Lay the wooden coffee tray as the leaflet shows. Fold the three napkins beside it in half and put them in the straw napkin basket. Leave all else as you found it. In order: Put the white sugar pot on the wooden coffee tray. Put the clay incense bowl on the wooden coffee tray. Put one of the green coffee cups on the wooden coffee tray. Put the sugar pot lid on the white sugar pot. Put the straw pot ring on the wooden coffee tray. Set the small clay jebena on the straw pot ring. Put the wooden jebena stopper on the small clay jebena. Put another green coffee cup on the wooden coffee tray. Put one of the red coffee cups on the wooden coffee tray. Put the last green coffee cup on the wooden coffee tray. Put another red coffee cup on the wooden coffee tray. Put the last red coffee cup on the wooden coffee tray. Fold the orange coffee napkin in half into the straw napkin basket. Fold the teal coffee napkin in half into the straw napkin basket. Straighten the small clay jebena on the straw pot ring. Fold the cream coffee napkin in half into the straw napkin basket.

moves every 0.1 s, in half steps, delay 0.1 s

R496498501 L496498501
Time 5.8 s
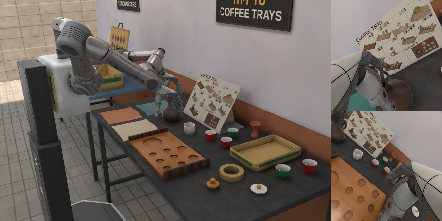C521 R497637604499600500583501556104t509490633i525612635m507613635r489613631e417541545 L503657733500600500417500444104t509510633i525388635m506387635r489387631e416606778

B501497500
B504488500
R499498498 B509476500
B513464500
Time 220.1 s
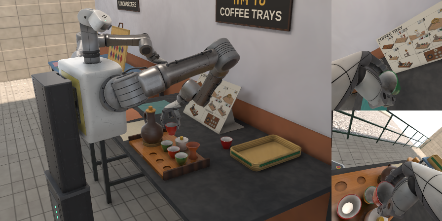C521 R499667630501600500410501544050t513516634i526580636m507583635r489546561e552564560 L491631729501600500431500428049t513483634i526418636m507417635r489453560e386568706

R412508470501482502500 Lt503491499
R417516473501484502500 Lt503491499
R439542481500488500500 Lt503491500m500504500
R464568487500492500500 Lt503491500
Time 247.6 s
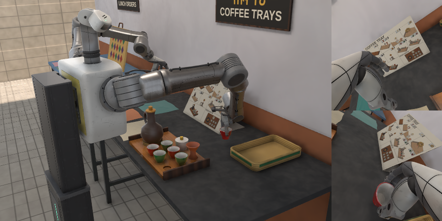C521 R571679643501600500504500600050t513514634i526580636m507580635r489547560e559574549 L488627710500600500417500444074t511494634i526404636m507405636r489457571e383549701

R446448459498472501500t497510499 L501498496
R436468454500468500500t497510499
R433486453501468502500t497510499
R433496451499468503500t497510499
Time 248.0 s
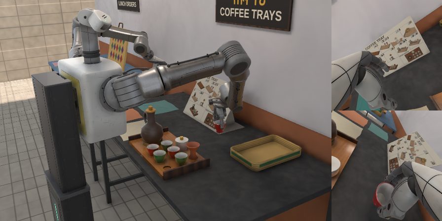C521 R561667635501600501485500599050t513514634i526580636m507580635r489547560e559564541 L488627710500600500417500444074t511494634i526404636m507405636r489457571e384549701

R432500449499468503500t497510499
R432500449499466503500t497510499
R433500451498466501500t497510499
R431500451498468501500t497510499
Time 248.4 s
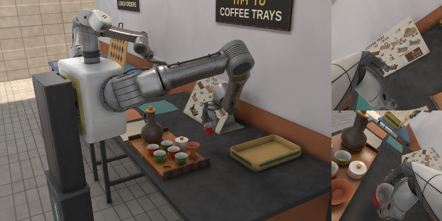C521 R547667625500600501462500593050t513514634i526580636m507580635r489547560e561562535 L488627710500600500417500444074t511494634i526404636m507405636r489457571e384549701

R430500450501468502500t497510499
R430500450501468502500t497510499
R432500449499468503500t497510499
R433500451498468501500t497510499
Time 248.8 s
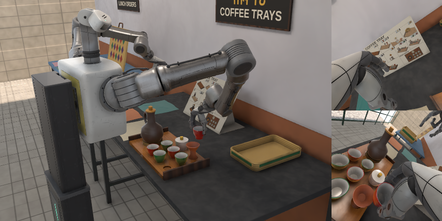C521 R532667616500600501442500581050t513514634i526580636m507580635r489547560e561561531 L488627710500600500417500444074t511494634i526404636m507405636r489457571e384549701

R433500451498466501500t497510499
R433498451498466501500t497510499
R433498451501468502500t497510499
R433500451501468502500t497510499
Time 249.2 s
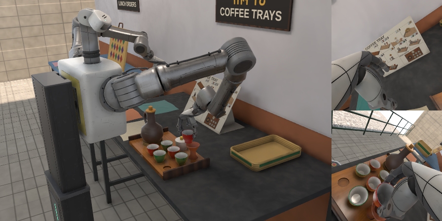C521 R519667606500600500424500565050t513514634i526580636m507580635r489547560e561559530 L488627710500600500417500444074t511494634i526404636m507405636r489457571e384549701

R433500451498468501500t497510499
R433498451498468501500t497510499
R433502453498468501500t497510499
R433510453500468500500t497510499
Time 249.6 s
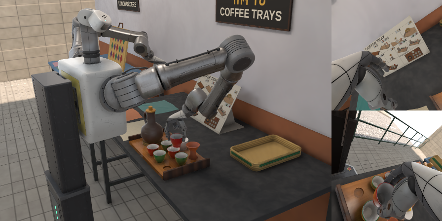C521 R504667596500600500411500546050t513514634i526580636m507580635r489547560e560557533 L488627710500600500417500444074t511494634i526404636m507405636r489457571e384549701

R447534461498476501500t497510499
R468564475499486503500t497510499
R488576489501494502500t497510499
R498570494t497510499
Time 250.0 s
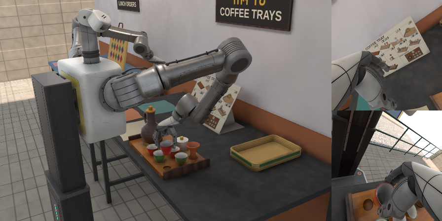C521 R494674588500600500405500530050t513514634i526580636m507580635r489547560e560563540 L488627710500600500417500444074t511494634i526404636m507405636r489457571e384549701

R499554496500500500500t497510499
R499540496t497510499
R499522498t497510499
R499508498t497510499
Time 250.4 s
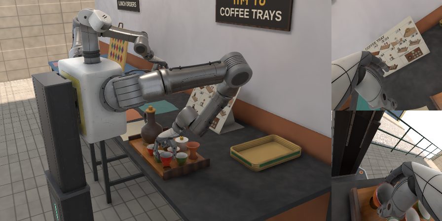C521 R493687588499600500404499529050t513514634i526580636m507580635r489547560e561575542 L488627710500600500417500444074t511494634i526404636m507405636r489457571e384549701

Rt497510499
Rt497510499
Rt497510499
R499500498501500497500t497510499
R499502498500500494500t497510499
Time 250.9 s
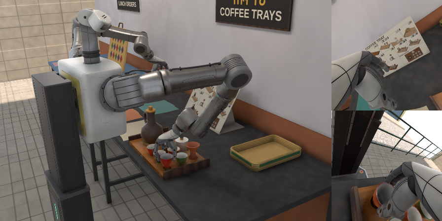C521 R493688588499600500404500529050t513514634i526580636m507580635r489547560e561576542 L488627710500600500417500444074t511494634i526404636m507405636r489457571e384549701

R499506498t497510499i499495499
R499508498t497510499
R499510498t497510499
R499510498t497510499
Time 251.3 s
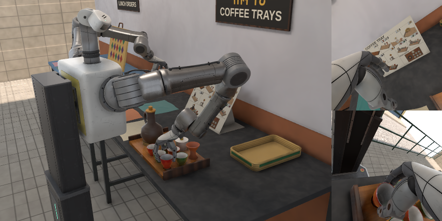C521 R493690588502600500404502529050t513514634i526580636m507580635r489547560e560576545 L488627710500600500417500444074t511494634i526404636m507405636r489457571e384549701

R499508496t497510499
R499508496t497510499
R499510498t497510499
R499510498t497510499
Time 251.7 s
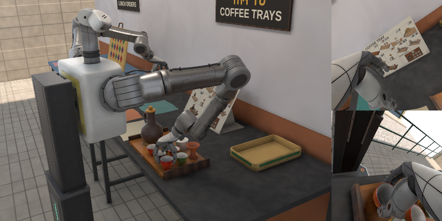C521 R493692588502600500404502529050t513514634i526580636m507580635r489547560e560578545 L488627710500600500417500444074t511494634i526404636m507405636r489457571e384549701

R499506498t497510499
Rt497510499
R499498498t497510499m500496499
Rt497510499
Rt497510499
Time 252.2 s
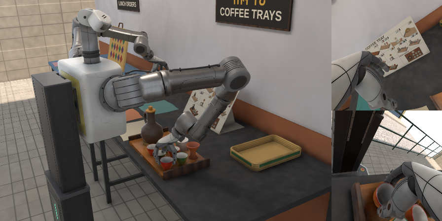C521 R493693588502600500404502529050t513513634i526579635m507580635r489547560e560579545 L488627710500600500417500444074t511494634i526404636m507405636r489457571e384549701

Rt497510499
Rt497510499
Rt497510499
Rt498506500i500498500m500497500
Rt499501500i500499500m500499500
Rt500499500i500501500m500501500
hold
Ri500501500m500501500
Rt500499500i500501500m500501500
Rt499496500i500504500m500504500
Rt499493500i500510500m500510500r500498504
Rt499492500i500513500m500513500r500499506
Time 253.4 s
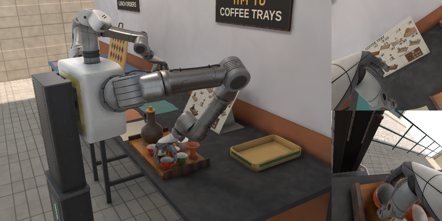C521 R493693588502600500404502529055t512511634i526582636m507583635r489547560e560579545 L488627710500600500417500444074t511494634i526404636m507405636r489457571e384549701

Rt499494500i500512500m500511500r500499506
Rt500498500r500499506
Rr500498505
Rt500502500
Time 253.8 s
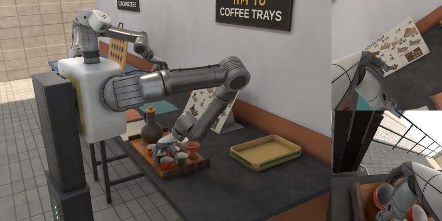C521 R493693588502600500404502529077t511503634i526596636m507596635r489545567e560579545 L488627710500600500417500444074t511494634i526404636m507405636r489457571e384549701

hold
Rr500500501
Rt500501500
hold
R499494496
R499482496
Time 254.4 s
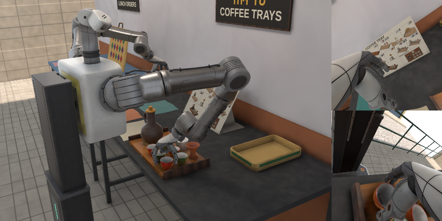C521 R493693588502600500404502529076t511505634i526597636m507596635r489543571e560579545 L488627710500600500417500444074t511494634i526404636m507405636r489457571e384549701

R499464498
R499446498
R499430498
R501418497
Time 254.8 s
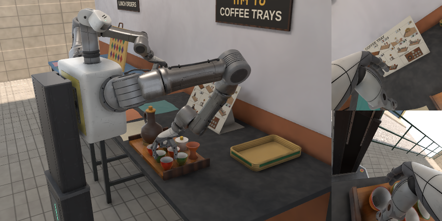C521 R493685588502600500404502529076t511505634i526597636m507597635r489543571e560572544 L488627710500600500417500444074t511494634i526404636m507405636r489457571e384549701

R506412500500502500500
R517414507500508500500
R532420514500514500500
R552436523500520500500
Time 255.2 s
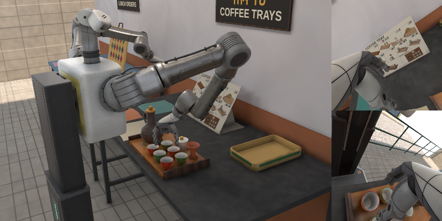C521 R496667589503600500405503532076t511505634i526597636m507597635r489543571e558556539 L488627710500600500417500444074t511494634i526404636m507405636r489457571e384549701

R565450529500524500500
R572462533501528502500
R575466536501530502500
R577468535500530500500
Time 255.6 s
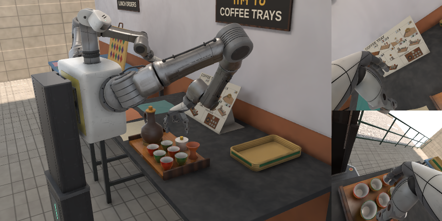C521 R510656596502600500413502549076t511505634i526597636m507597635r489543571e557548529 L488627710500600500417500444074t511494634i526404636m507405636r489457571e384549701

R575470536500530500500
R575468536500530500500
R575468536502530499500
R577468535502530499500
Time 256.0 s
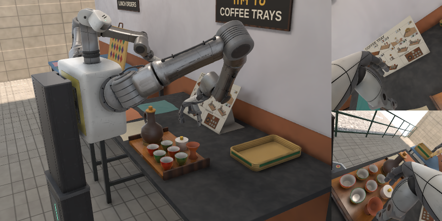C521 R526650605501600499426501567076t511505634i526597636m507597635r489543571e556545525 L488627710500600500417500444074t511494634i526404636m507405636r489457571e384549701

R577468535502530499500
R575468536502530499500
R570468533500528500500
R562472528500524500500
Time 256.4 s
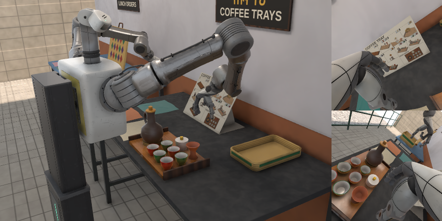C521 R542643613500600499442501581076t511505634i526597636m507597635r489543571e556543523 L488627710500600500417500444074t511494634i526404636m507405636r489457571e384549701

R550478523501520497500
R537484517501516497500
R525488511502510499500
R512492504502506499500
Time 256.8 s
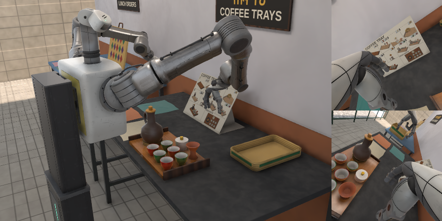C521 R552639618500600499454501589076t511505634i526597636m507597635r489543571e555541525 L488627710500600500417500444074t511494634i526404636m507405636r489457571e384549701

R504496499
hold
hold
hold
B500504500
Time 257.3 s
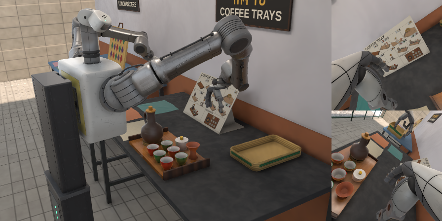C521 R553639618500600500455500589076t511505634i526597636m507597635r489543571e555541525 L488627710500600500417500444074t511494634i526404636m507405636r489457571e384549701

B499510500
B499516500
B499521500
R494498502 B498528500
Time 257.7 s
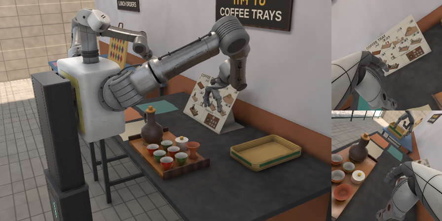C521 R551639621500600500455500589076t511505634i526597636m507597635r489543571e552541528 L485627713500600500417500444074t511494634i526404636m507405636r489457571e381549703

B497534499
B497539499
B498543500
B497548500
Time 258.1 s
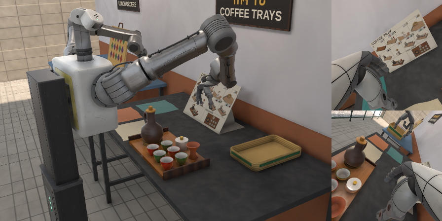C521 R542639633500600500455500589076t511505634i526597636m507597635r489543571e544541539 L476627725500600500417500444074t511494634i526404636m507405636r489457571e373549714

B496552500
B496557499
B496560499
B496564499
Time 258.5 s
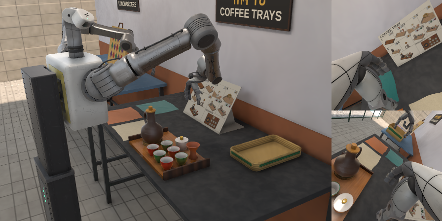C521 R528639651500600500455500590076t511505634i526597636m507597635r489543571e531541556 L463627743500600500417500444074t511494634i526404636m507405636r489457571e360549732

B496566500
B496568500
B495570500
B495571499
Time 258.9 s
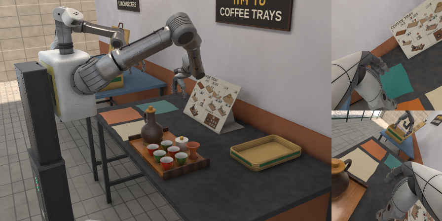C521 R511639674500600500456500590076t511505634i526597636m507597635r489543571e514541578 L446627766500600500417500444074t511494634i526404636m507405636r489457571e344549754

B495571499
B495572499
B495571500
B496570500
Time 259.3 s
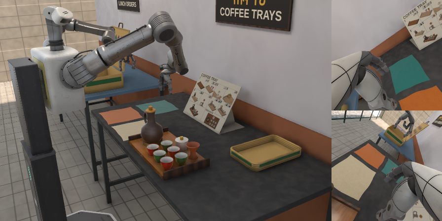C521 R492639697500600500456500590076t511505634i526597636m507597635r489543571e495541601 L427627790500600500417500444074t511494634i526404636m507405636r489457571e326549778

B496568500
B496566499
B496563499
B496560499
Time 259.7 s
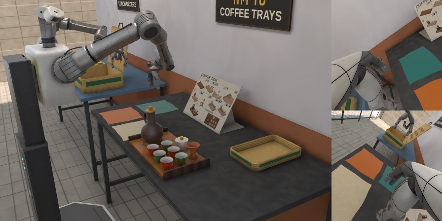C521 R475639720500600500456500590076t511505634i526597636m507597635r489543571e478541625 L411627813500600500417500444074t511494634i526404636m507405636r489457571e308549801

B496557500
B496553500
B496548500
B497544499
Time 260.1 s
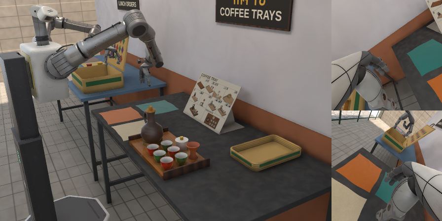C521 R461639739500600500456500590076t511505634i526597636m507597635r489543571e463541644 L396627832500600500417500444074t511494634i526404636m507405636r489457571e294549820

B498540499
B498534500
B498528500
B498522500
